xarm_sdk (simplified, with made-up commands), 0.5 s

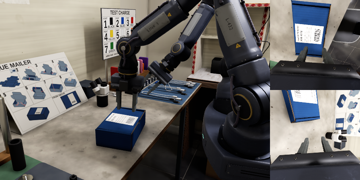R 439 -139 148, 65 12 -75, 76 -8 64, 41. L 462 78 140, 4 0 -100, -100 1 -4, 47. Base. Camera 233 802 469, 25 -91 -33, -96 -27 1
right.set_servo_cartesian([439.4, -139.5, 148.0, 139.6, -8.3, 91.1])
right.set_gripper_position(319)
left.set_servo_cartesian([461.5, 77.8, 140.5, -178.0, -0.1, -90.7])
left.set_gripper_position(365)
base.move(0.0, 0.0, 0.0)

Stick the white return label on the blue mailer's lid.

right.set_servo_cartesian([439.6, -139.2, 148.3, 139.4, -8.0, 91.1])
right.set_gripper_position(478)
left.set_servo_cartesian([469.1, 179.8, 181.5, -178.2, 0.1, -90.6])
left.set_gripper_position(550)
